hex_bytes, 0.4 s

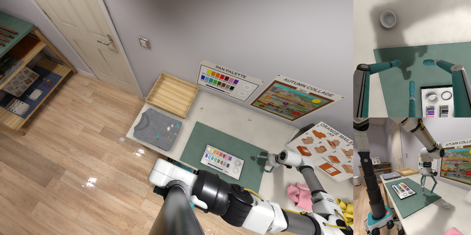R 623 1164 96, 0 100 0, -86 -1 -51, 65, tips 0 -39 199, 34 19 200, -34 19 199. Base. Camera 2039, -1 93 36, 100 1 0

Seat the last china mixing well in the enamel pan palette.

A993A88CE7F08058BEA03800800800800800800800800800800800800
